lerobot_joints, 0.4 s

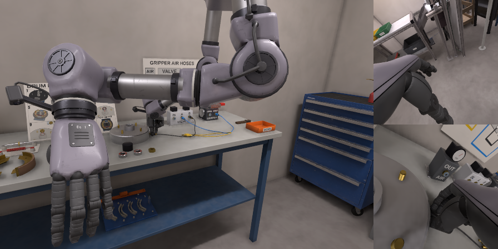R joints -3 1 59 -40 -64 114, 321 -379 875, 0 1 -100, -5 -100 -1, 17, tips 15 31 125, 22 63 125, 5 63 125, -11 40 66, -27 38 59. L joints -16 16 105 -13 -102 131, 285 451 1049, 21 0 -98, 58 -80 13, 96, tips 15 12 123, 26 -105 124, 5 -106 125, -16 -106 122, -40 -102 103. Torso joints 759. Base. Camera 79 724 1281, 5 -95 -30, -100 -6 3
{"right_j1.pos": -3.5, "right_j2.pos": 0.7, "right_j3.pos": 59.2, "right_j4.pos": -40.2, "right_j5.pos": -64.1, "right_j6.pos": 113.7, "right_grip.pos": 17, "right_thumb_x.pos": 15.3, "right_thumb_y.pos": 31.0, "right_thumb_z.pos": 124.6, "right_index_x.pos": 21.9, "right_index_y.pos": 62.9, "right_index_z.pos": 125.1, "right_middle_x.pos": 5.0, "right_middle_y.pos": 62.8, "right_middle_z.pos": 125.0, "right_ring_x.pos": -11.3, "right_ring_y.pos": 40.2, "right_ring_z.pos": 65.8, "right_little_x.pos": -27.0, "right_little_y.pos": 37.6, "right_little_z.pos": 59.3, "left_j1.pos": -15.6, "left_j2.pos": 16.1, "left_j3.pos": 105.3, "left_j4.pos": -12.9, "left_j5.pos": -101.7, "left_j6.pos": 131.2, "left_grip.pos": 100, "left_thumb_x.pos": 15.0, "left_thumb_y.pos": 12.0, "left_thumb_z.pos": 123.1, "left_index_x.pos": 25.9, "left_index_y.pos": -105.4, "left_index_z.pos": 124.4, "left_middle_x.pos": 5.0, "left_middle_y.pos": -106.2, "left_middle_z.pos": 125.3, "left_ring_x.pos": -16.1, "left_ring_y.pos": -106.4, "left_ring_z.pos": 121.7, "left_little_x.pos": -39.7, "left_little_y.pos": -102.0, "left_little_z.pos": 103.2, "t1.pos": 759.1, "forward.pos": 0.0, "left.pos": 0.0, "turn_left.pos": 0.0}

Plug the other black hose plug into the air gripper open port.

{"right_j1.pos": -3.4, "right_j2.pos": 0.7, "right_j3.pos": 59.1, "right_j4.pos": -40.2, "right_j5.pos": -64.1, "right_j6.pos": 113.7, "right_grip.pos": 0, "right_thumb_x.pos": 15.2, "right_thumb_y.pos": 36.0, "right_thumb_z.pos": 124.2, "right_index_x.pos": 21.8, "right_index_y.pos": 57.8, "right_index_z.pos": 125.1, "right_middle_x.pos": 5.0, "right_middle_y.pos": 57.7, "right_middle_z.pos": 125.0, "right_ring_x.pos": -11.5, "right_ring_y.pos": 40.2, "right_ring_z.pos": 65.3, "right_little_x.pos": -27.1, "right_little_y.pos": 37.5, "right_little_z.pos": 59.4, "left_j1.pos": -15.6, "left_j2.pos": 16.1, "left_j3.pos": 105.3, "left_j4.pos": -12.9, "left_j5.pos": -101.8, "left_j6.pos": 131.2, "left_grip.pos": 100, "left_thumb_x.pos": 15.0, "left_thumb_y.pos": 11.9, "left_thumb_z.pos": 123.1, "left_index_x.pos": 25.9, "left_index_y.pos": -105.4, "left_index_z.pos": 124.4, "left_middle_x.pos": 5.0, "left_middle_y.pos": -106.2, "left_middle_z.pos": 125.3, "left_ring_x.pos": -16.1, "left_ring_y.pos": -106.4, "left_ring_z.pos": 121.6, "left_little_x.pos": -39.7, "left_little_y.pos": -102.0, "left_little_z.pos": 103.2, "t1.pos": 759.0, "forward.pos": 0.1, "left.pos": 0.0, "turn_left.pos": 0.0}
